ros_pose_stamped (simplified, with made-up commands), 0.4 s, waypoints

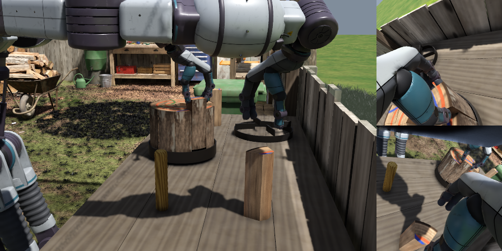R 768 -366 1119, 0 0 -100, -50 87 0, 87, tips 21 4 153, 30 111 155, 6 111 155. L 625 45 1091, -2 3 -100, -87 -49 1, 47, tips 22 -23 153, 30 -91 154, 6 -89 154. Base. Camera 563 -1286 1344, 2 97 -26, 100 -2 -1
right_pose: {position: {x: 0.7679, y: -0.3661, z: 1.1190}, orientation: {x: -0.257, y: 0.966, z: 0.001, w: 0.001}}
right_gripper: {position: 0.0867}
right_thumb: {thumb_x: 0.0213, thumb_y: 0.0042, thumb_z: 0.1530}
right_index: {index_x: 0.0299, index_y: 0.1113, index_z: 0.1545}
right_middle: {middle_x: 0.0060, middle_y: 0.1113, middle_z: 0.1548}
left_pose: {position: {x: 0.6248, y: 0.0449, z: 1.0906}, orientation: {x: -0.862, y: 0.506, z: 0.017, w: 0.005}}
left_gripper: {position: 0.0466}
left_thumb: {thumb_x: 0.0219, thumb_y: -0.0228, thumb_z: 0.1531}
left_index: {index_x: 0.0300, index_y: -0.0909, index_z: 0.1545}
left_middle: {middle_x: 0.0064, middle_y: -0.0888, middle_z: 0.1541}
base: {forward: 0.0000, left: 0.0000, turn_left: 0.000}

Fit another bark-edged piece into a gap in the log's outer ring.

right_pose: {position: {x: 0.7679, y: -0.3662, z: 1.1192}, orientation: {x: -0.257, y: 0.966, z: 0.001, w: 0.002}}
right_gripper: {position: 0.0870}
right_thumb: {thumb_x: 0.0214, thumb_y: 0.0040, thumb_z: 0.1530}
right_index: {index_x: 0.0299, index_y: 0.1115, index_z: 0.1545}
right_middle: {middle_x: 0.0060, middle_y: 0.1115, middle_z: 0.1548}
left_pose: {position: {x: 0.6223, y: 0.0478, z: 1.0729}, orientation: {x: -0.862, y: 0.506, z: 0.004, w: -0.001}}
left_gripper: {position: 0.0318}
left_thumb: {thumb_x: 0.0245, thumb_y: -0.0584, thumb_z: 0.1440}
left_index: {index_x: 0.0295, index_y: -0.0673, index_z: 0.1486}
left_middle: {middle_x: 0.0067, middle_y: -0.0762, middle_z: 0.1501}
base: {forward: 0.0002, left: 0.0000, turn_left: 0.000}
